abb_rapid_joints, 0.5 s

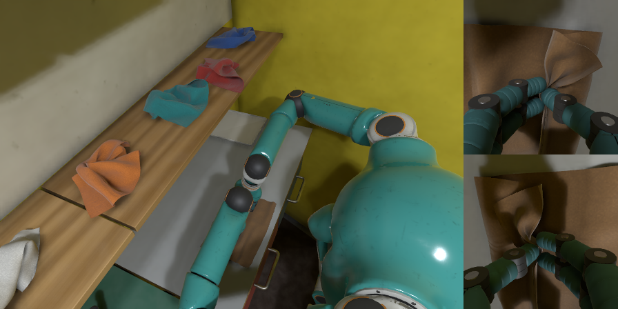R joints 82 50 -73 122 61 -87 -90, 425 -89 846, 26 1 -97, -97 0 -26, 0, tips 0 -10 145, 12 4 146, -12 3 147. L joints 76 35 -63 115 -126 99 88, 430 31 847, 27 0 -96, 96 1 27, 0, tips 0 9 146, 12 -3 147, -12 -3 147. Torso joints 452. Base. Camera 173 393 1659, 34 -61 -71, -91 -42 -7
T_ROB_R: MoveAbsJ [82.4,49.5,-72.7,121.7,61.3,-86.5,-89.8], vmax, fine, tool0;
T_ROB_R: g_MoveTo 0.0;
T_ROB_R: Set_thumb [0.0,-10.3,145.2];
T_ROB_R: Set_index [11.5,3.9,146.3];
T_ROB_R: Set_middle [-11.5,3.5,147.0];
T_ROB_L: MoveAbsJ [76.2,34.9,-62.8,114.5,-125.7,98.8,87.9], vmax, fine, tool0;
T_ROB_L: g_MoveTo 0.0;
T_ROB_L: Set_thumb [0.0,9.3,145.5];
T_ROB_L: Set_index [11.5,-2.8,147.1];
T_ROB_L: Set_middle [-11.5,-3.3,147.0];
Set_torso [452.0];
Set_base [0.0,0.0,0.0];

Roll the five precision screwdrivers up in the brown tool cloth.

T_ROB_R: MoveAbsJ [82.3,49.6,-72.5,121.5,61.9,-86.3,-90.1], vmax, fine, tool0;
T_ROB_R: g_MoveTo 0.2;
T_ROB_R: Set_thumb [0.0,-4.1,142.7];
T_ROB_R: Set_index [11.5,-0.7,144.3];
T_ROB_R: Set_middle [-11.5,-2.4,144.5];
T_ROB_L: MoveAbsJ [76.2,34.8,-62.7,114.2,-125.0,99.0,87.7], vmax, fine, tool0;
T_ROB_L: g_MoveTo 0.5;
T_ROB_L: Set_thumb [0.0,1.4,142.3];
T_ROB_L: Set_index [11.5,4.3,143.7];
T_ROB_L: Set_middle [-11.5,2.8,143.7];
Set_base [0.2,0.0,0.0];
